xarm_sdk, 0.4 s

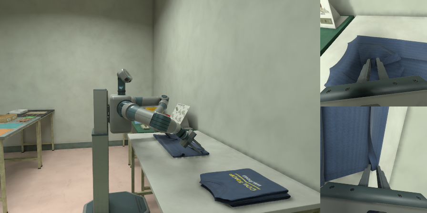R 594 -380 36, 75 0 -66, 66 0 75, 22. L 502 115 35, 65 27 -71, 38 -93 0, 22. Base. Camera -89 -1793 520, 25 96 -11, 97 -25 1
right.set_servo_cartesian([593.7, -380.4, 36.4, 131.0, 0.0, 89.8])
right.set_gripper_position(146)
left.set_servo_cartesian([501.8, 114.5, 34.9, -179.7, -45.0, 21.9])
left.set_gripper_position(143)
base.move(0.0, 0.0, 0.0)

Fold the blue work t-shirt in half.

right.set_servo_cartesian([580.5, -380.5, 36.4, 136.6, 0.0, 89.8])
left.set_servo_cartesian([494.5, 112.9, 53.2, -179.9, -37.8, 22.0])
base.move(-0.1, 0.0, 0.0)
